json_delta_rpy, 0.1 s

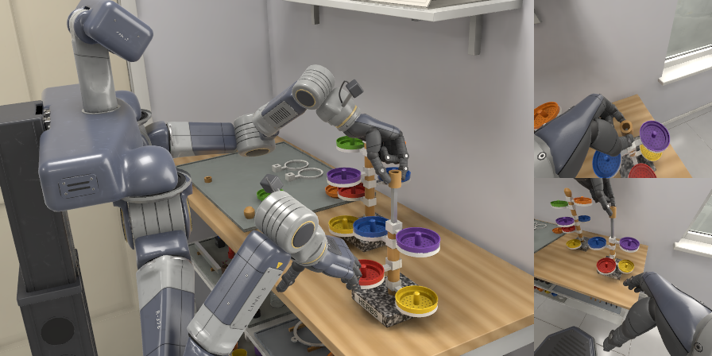R 322 -292 1072, -13 48 -87, 99 12 -8, 96, tips 15 -12 123, 21 106 124, 4 106 125, -13 107 122, -28 104 102. L 564 -133 1160, 5 -47 -88, -99 -11 0, 10, tips 16 -29 124, 15 -63 126, 7 -45 64, -10 -42 57, -22 -42 52. Base. Camera -7 -1148 1631, 27 89 -37, 95 -32 -7

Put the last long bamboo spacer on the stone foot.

{"left": {"position": {"x": 0.1, "y": -0.1, "z": -18.1}, "grip": 0.00}}
